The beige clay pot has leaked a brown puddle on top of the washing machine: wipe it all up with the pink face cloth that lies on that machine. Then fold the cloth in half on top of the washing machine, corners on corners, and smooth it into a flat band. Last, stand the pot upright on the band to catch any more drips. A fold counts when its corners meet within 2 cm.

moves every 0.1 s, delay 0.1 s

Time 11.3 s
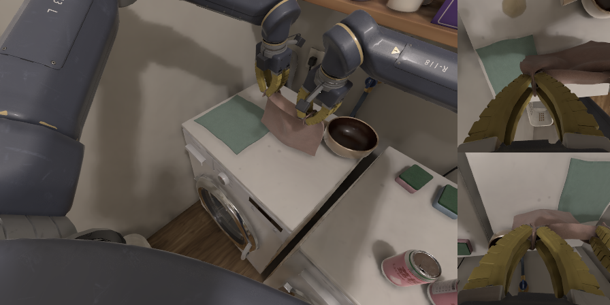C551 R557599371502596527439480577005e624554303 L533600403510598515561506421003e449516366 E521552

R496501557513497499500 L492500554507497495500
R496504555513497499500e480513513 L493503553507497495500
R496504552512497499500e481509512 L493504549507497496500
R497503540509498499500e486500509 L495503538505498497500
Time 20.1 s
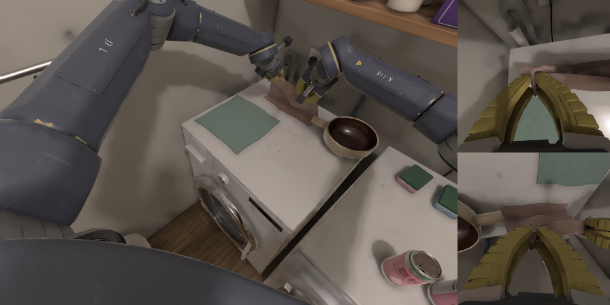C551 R569613410503586550434464566005e615566308 L543613441534576556570520431003e455532369 E521552

R481464466496500501500 L482463467495500503500
R484471461494501501500 L484470462493501504500
R487480454491502501500 L489481455490502506500
R490489449489502501500e513485492 L492489450488502508500
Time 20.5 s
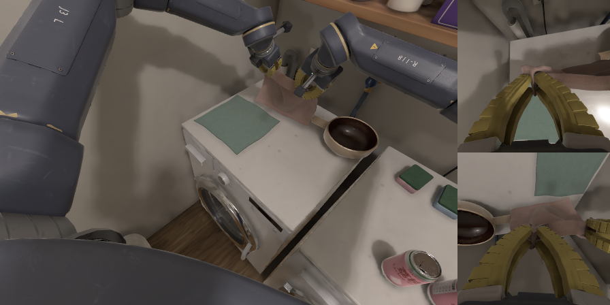C551 R562600393503590544435467569005e621555306 L537600425530582548568517428003e445518367 E521552

R491494445488502502500e512489491 L495494446487502509500
R492496443487503502500e512490491 L495495445486502510500
R491495442487503501500e510489492 L495495445486503510500
R491495443487503501500e509490493 L495495445486503509500
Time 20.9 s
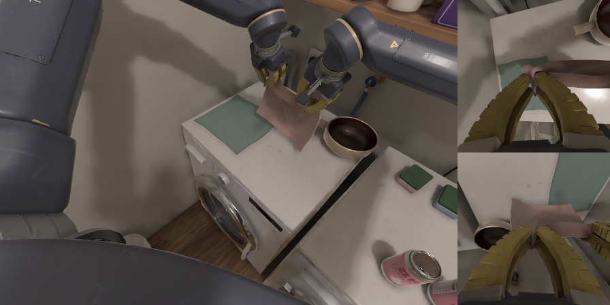C551 R559598370502596529439478576005e626551302 L534598402520593532563513423003e446509363 E521552

R491496443487502501500e508492494 L495495445486503509500
R492496443487502501500e507494494 L495496445486502509500
R491495443487503501500e506496495 L495495445486502509500
R490495445487503501500e504499496 L494495446487503509500
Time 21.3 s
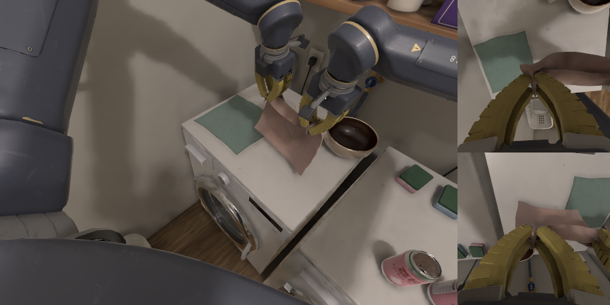C551 R555596346501599513442490581005e630549299 L532596379509599513559505420003e448503361 E521552

R488497451489502501500 L491496452489503508500
R484499458491502501500 L487498460491502506500
R479500468 L480500469
R475501476 L476501476497500502500e483493497
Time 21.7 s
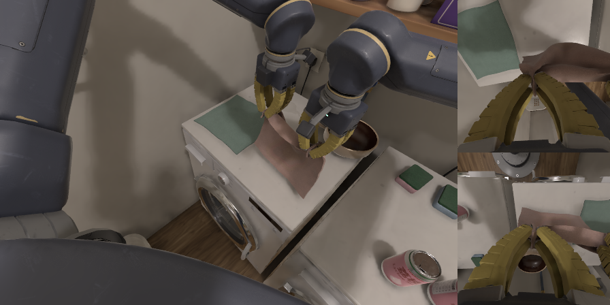C551 R548595328500600502444498583005e629550299 L526595362501600502556501417003e447500359 E521552

R474502480498500500500 L475501480
R475502483 L477502483
R481501488 L481502488
R488501492 L487501492
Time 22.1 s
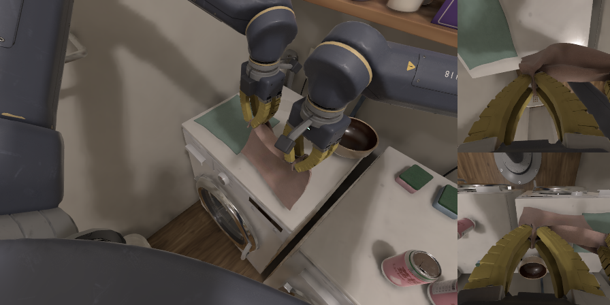C551 R538596321500600501444499583005e622551305 L516596355500600500556500417003e439498358 E521552

R495501496
hold
L500500500
hold
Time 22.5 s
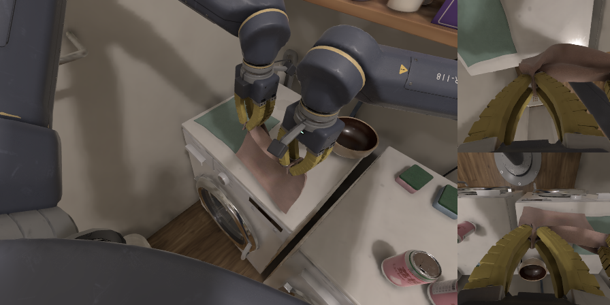C551 R537596320500600501444499583005e621552306 L515596354500600500556500417003e438498358 E521552

hold
hold
hold
hold
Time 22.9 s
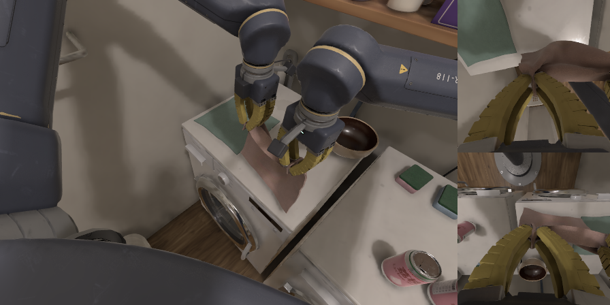C551 R537596320500600501444499583005e621552306 L515596354500600500556500417003e438498358 E521552

hold
hold
hold
hold
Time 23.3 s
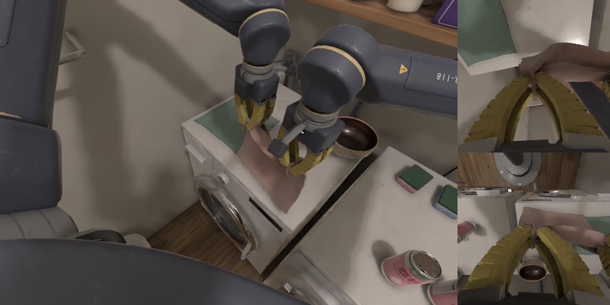C551 R537596320500600501444499583005e621552306 L515596354500600500556500417003e438498358 E521552

hold
hold
hold
hold
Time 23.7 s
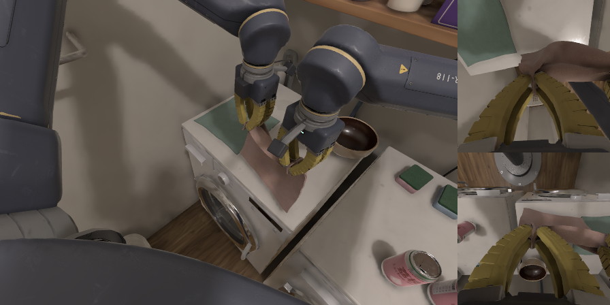C551 R537596320500600501444499583005e621552306 L515596354500600500556500417003e438498358 E521552

hold
hold
hold
hold
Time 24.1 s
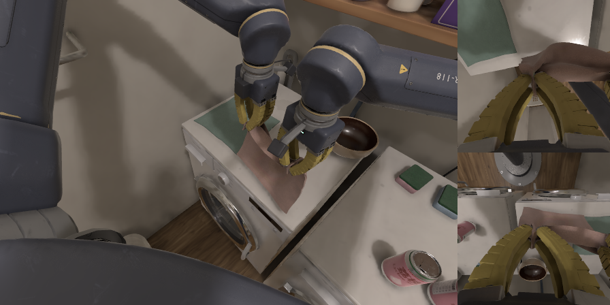C551 R537596320500600501444499583005e621552306 L515596354500600500556500417002e438498358 E521552

hold
hold
hold
hold
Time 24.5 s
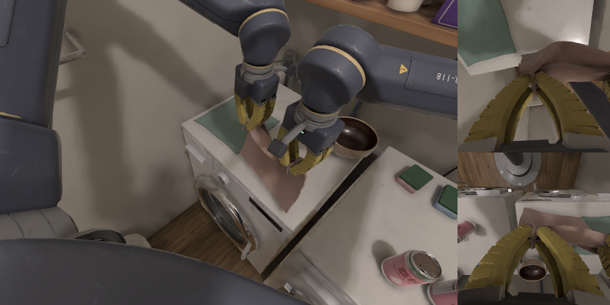C551 R537596320500600501444499583005e621552306 L515596354500600500556500417002e438498358 E521552

hold
hold
hold
hold
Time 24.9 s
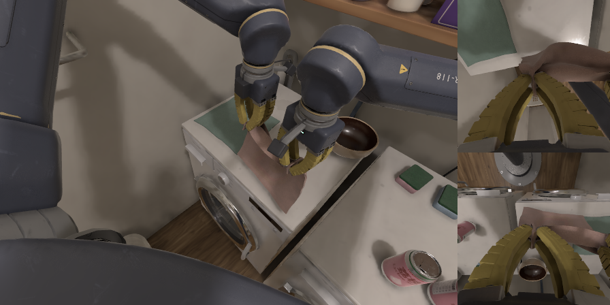C551 R537596320500600501444499583005e621552306 L515596354500600500556500417002e438498358 E521552

hold
hold
hold
hold
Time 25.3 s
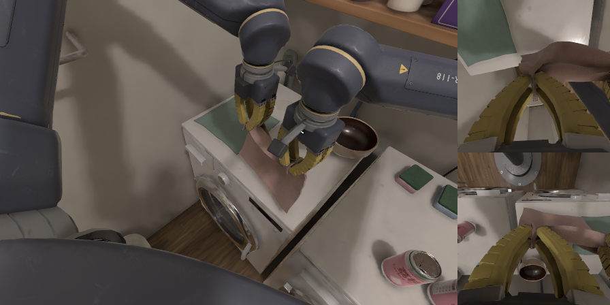C551 R537596320500600501444499583005e621552306 L515596354500600500556500417002e438498358 E521552

hold
hold
hold
R502504502 L502504502
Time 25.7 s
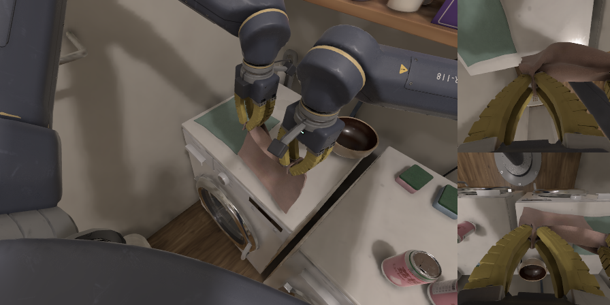C551 R537596320500600501444499583005e621552306 L515596354500600500556500417002e438498358 E521552

R505508504e504509496 L505509505
R512513508 L511514509
R518515512499500500500 L517516512500501500500
R524513517 L523514516
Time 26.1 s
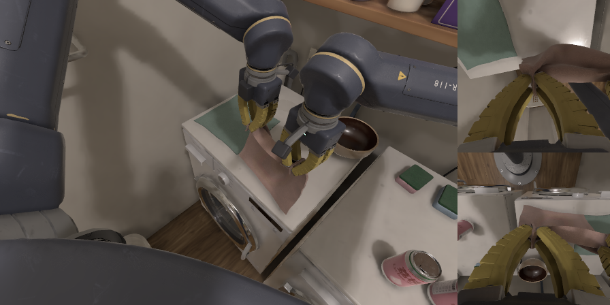C551 R541601323500600500444500583005e624555303 L519601357499600500556500417002e443502360 E521552

R528510520 L528510519
R530508521 L530508520
R531510521 L531509521
R529515520 L529515521
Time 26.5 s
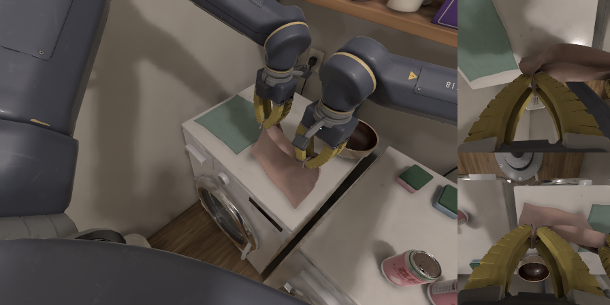C551 R554605332500600499444500583005e632555296 L531605365499600500556500417002e455507362 E521552

R527521518e513512486 L527521519
R526525517e511516487 L525525517
R525528516 L525528516501500499500
R524529516 L524530516
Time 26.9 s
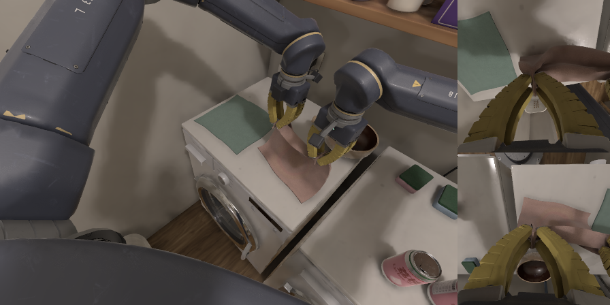C551 R565615339500600499444500583005e636560291 L543615373499600499556500417003e467517364 E521552

R523530516 L523531516
R522531516 L522531516
R521531514 L521531515
R516527511 L516528512
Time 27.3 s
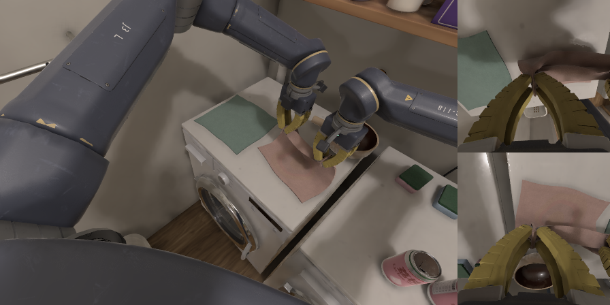C551 R575628346500600499444501583005e638566288 L552628379499600499556500417003e477529364 E521552

R509523506 L509523506
R497515497 L497515497
R487508491e497511500 L486508491
R483503489 L483503490
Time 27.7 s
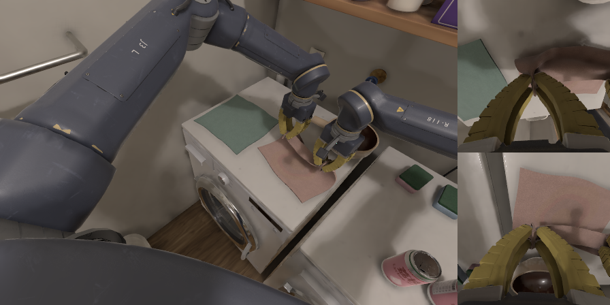C551 R574635345500600500444500583005e638571287 L552635379500600500556500417002e478534365 E521552

R486501491 L487501492e489492502
R493500495 L493500495
hold
R500500500
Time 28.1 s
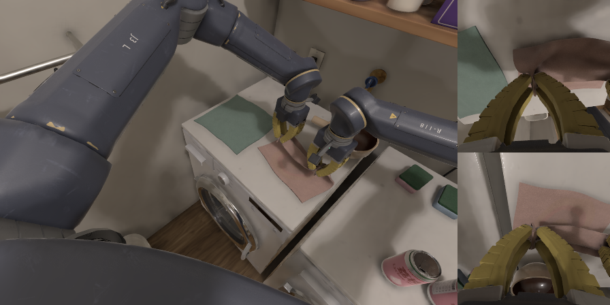C551 R571635343500600500444500583005e637572288 L548635377500600500556500417002e475532365 E521552

hold
hold
R496504497500503500500 L499504500499503500500
R491508494500506500500 L496508499499505500500
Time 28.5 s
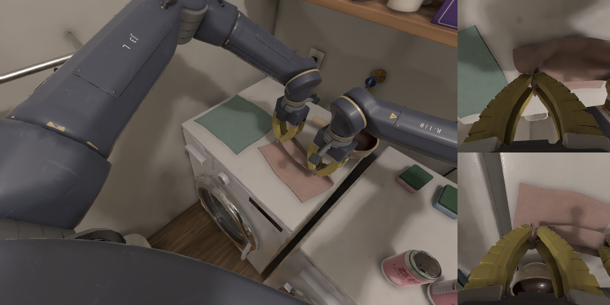C551 R570636343500600500445500584005e637573288 L548636377500600500554500416002e475532366 E521552

R485512491500507500500 L492512498500506500500
R483513489500506500500 L489514497500506500500
R483513489500504500500 L486513495500504500500
R485511490 L485512493
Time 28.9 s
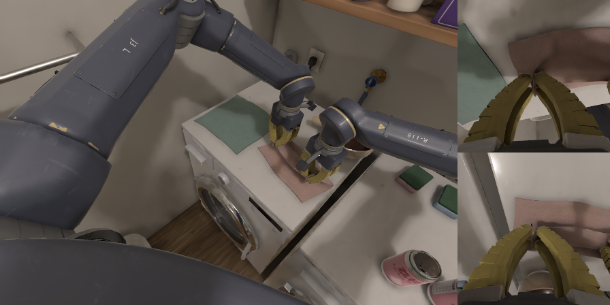C551 R564641338500600500453500588005e634578289 L544641375500600499548500412002e472535367 E521552

R487508492 L487509494
R491506494 L491506495
R496504497 L495503498
hold
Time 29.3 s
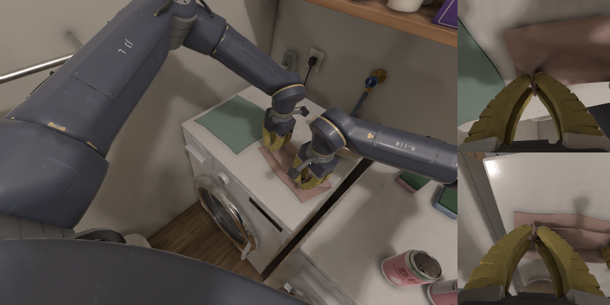C551 R560644336500600500453500588005e632581290 L540644373500600500548500412002e469536367 E521552

R500500500
hold
R500500500500500500540 L500500500500500500540
R500500500500500500540 L500500500500500500540
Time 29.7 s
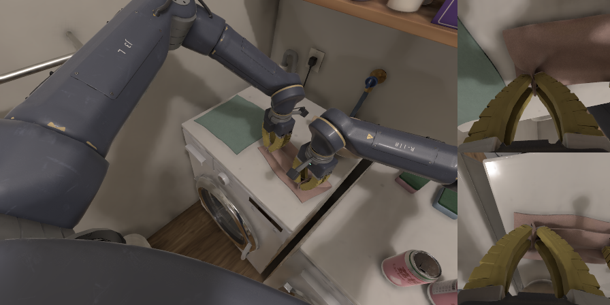C551 R560644336500600500453500588005e632581290 L540644373500600500548500412002e469536367 E521552

R500500500500500500540 L500500500500500500540
R500500500500500500540 L500500500500500500540
R500500500500500500540 L500500500500501500540
R500500500500500500536 L500500500500501500540
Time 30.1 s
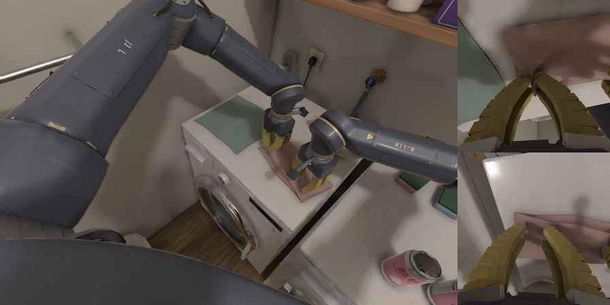C551 R560644336500600500453500588046e632581290 L540644373500600500547500412002e469536367 E521552

L500500500500500500540
L500500500500500500540
L500500500500500500540
L500500500500500500534
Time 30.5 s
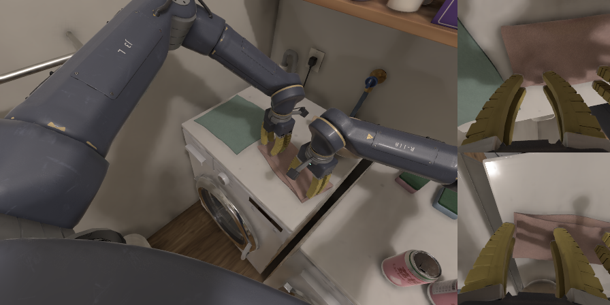C551 R560644336500600500453500588069e632581290 L540644373500600500547500412048e469536367 E521552

hold
hold
hold
hold
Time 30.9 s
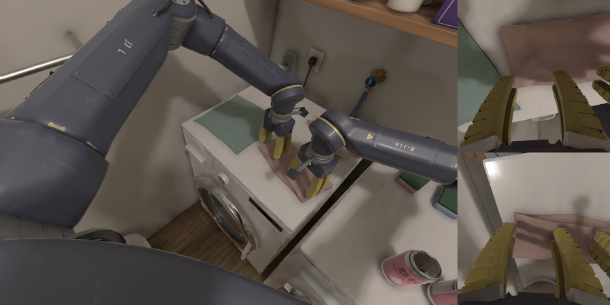C551 R560644336500600500453500588069e632581290 L540644373500600500547500412070e469536367 E521552

R504500503500500500489 L505500501500500500489
R508500507500500500470 L510500503500500500470
R513501511 L516501504
R516502514500500500460 L520502506500500500460
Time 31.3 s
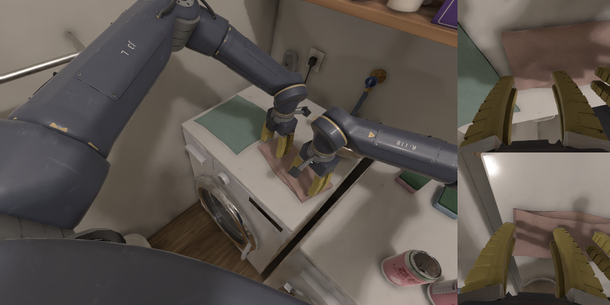C551 R563644338500600500453500588058e633580289 L543644374500600499547500412070e472537367 E521552

R518502516500500500462 L523502507500500500460
R518502516500500500461e504500496 L523501507501500500460
R516502515 L521502506501500500460
R515504513501500500481 L519504505500500500462
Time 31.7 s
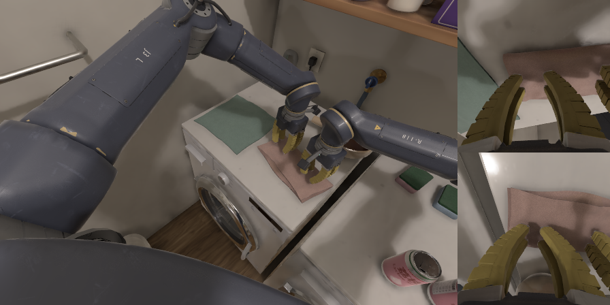C551 R570645345500600499453500588005e634579288 L553645377500600500547500412031e481540365 E521552

R509510511 L514510502
R504515507 L509514499501500499500
R500514504 L504514498
R499510502 L502510499
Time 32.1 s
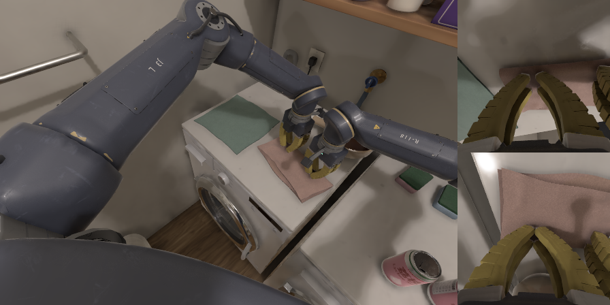C551 R573650348500600500453500588000e634581288 L557650377500600500547500412000e485545363 E521552

R501506498 L499506502
R504502493 L496503507
R507500488 L493500512
R508501485 L491500515
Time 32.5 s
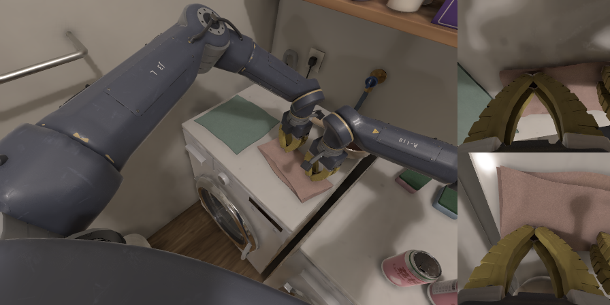C551 R574651346500600501453499588000e635582286 L556652380500600500547500412000e484547364 E521552

R509501483 L490500517
R509500482 L490500517
R510498483 L491497517
R509494486 L492494515
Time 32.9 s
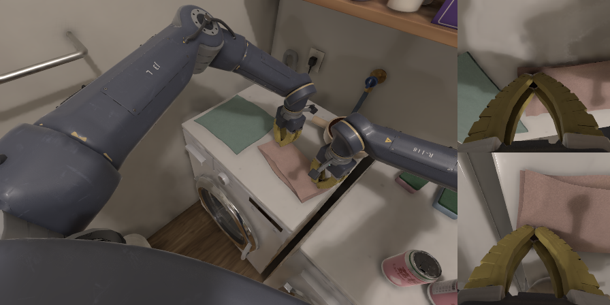C551 R578651339500600501453499588000e640582280 L552651387500600500547500412000e481548365 E521552

R506486489e509494492 L494485512
R504478493e507490496 L496478507
R503479495 L498479504
R502484497 L499485503
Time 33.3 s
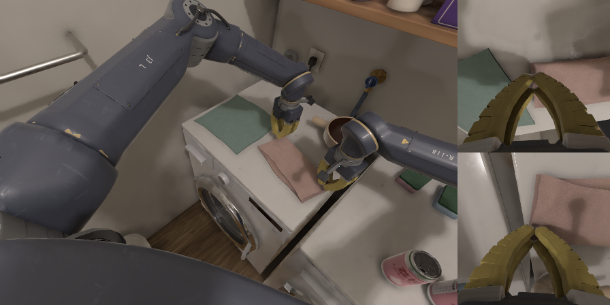C551 R580644335500600501453499588000e644578277 L550644391500600500547500412000e478543366 E521552

R501492499 L499492502
R500497500
L500500500
hold
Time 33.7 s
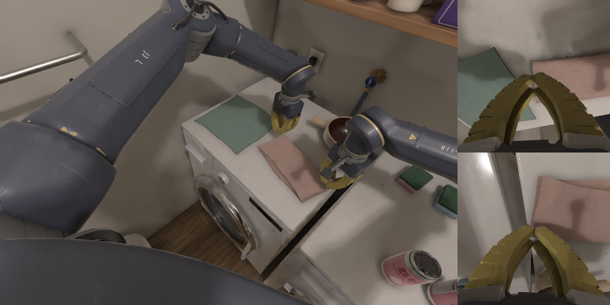C551 R580642335500600500453499588000e644576277 L550642391500600500547500412000e478541366 E521552

R501500501500500500510 L501500500500500500510
R504498504500501499507 L507498501500501498507
R508495507500502499514 L515495503501502496514
R515492513501504498500 L527492506503504492500
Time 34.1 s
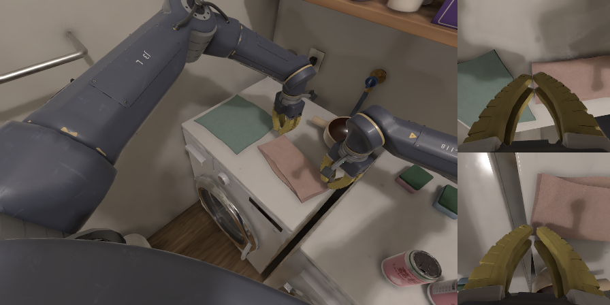C551 R582641336501600500454500589011e644575277 L553641392503600501546499411012e479542365 E521552

R522489519501506496513 L537489508504506489513
R525487522501507495500 L543487509505507487500
R526486523501507496510 L546486511505508486510
R527486523502508496500 L547486511505508485500
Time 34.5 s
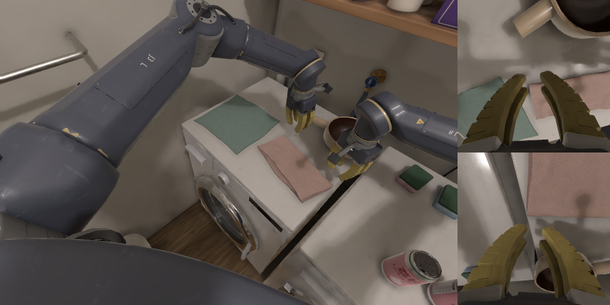C551 R592636345506600501463501593036e645569279 L570635395521598505537497407036e483545364 E521552

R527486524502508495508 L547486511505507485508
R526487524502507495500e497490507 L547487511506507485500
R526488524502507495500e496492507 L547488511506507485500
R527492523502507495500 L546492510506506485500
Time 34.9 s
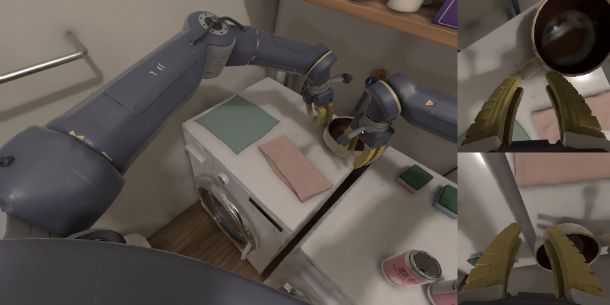C551 R603630355513599503473501596045e644565282 L590630399541591509526498403045e490551361 E521552

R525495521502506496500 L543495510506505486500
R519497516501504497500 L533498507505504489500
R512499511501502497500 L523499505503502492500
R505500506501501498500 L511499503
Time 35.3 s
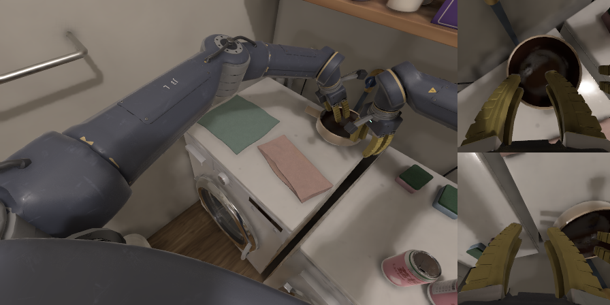C551 R612629362518598503480501598045e642562285 L604629402555583511520500402045e497559357 E521552

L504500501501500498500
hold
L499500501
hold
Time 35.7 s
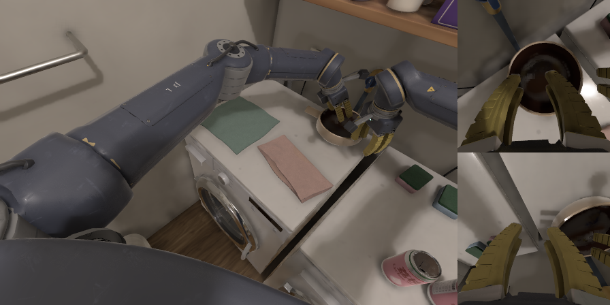C551 R612629362518598503480500598045e642562285 L605628403556582511520500402045e497559357 E521552

R502500503501496500500 L498500500499496500500
R504500507501492499500 L495501499498491501500
R508500511502486498500 L492500498496483503500
R510500516503481498500 L489500496495477504500
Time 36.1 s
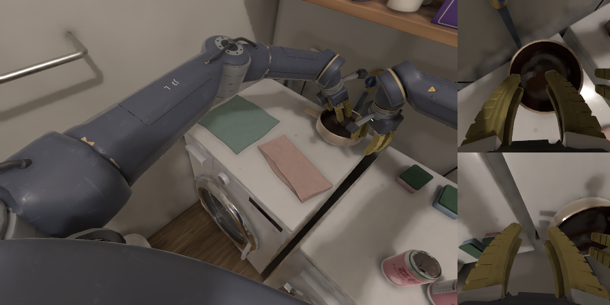C551 R614629365519598507469499595045e642562285 L603629402553583516533498406045e496556358 E521552

R512500519504478498500 L488500495494473504500
R512500520505476498500 L486501495493471504500
R512500520505475497500 L486500495493470505500e512477494
R513500520505476497500 L486500495493470505500e515480491
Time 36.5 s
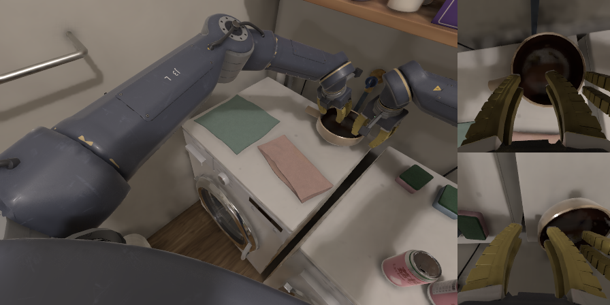C551 R619629373518597519439496579045e643562284 L597629400539588527568493427045e498546357 E521552

R512500521505476497500 L486500496493470505500
R512500521505476498500 L486501495493471505500
R512500519504476498500e502506497 L487500495494472505500
R512500518504478497500 L487501495494474504500
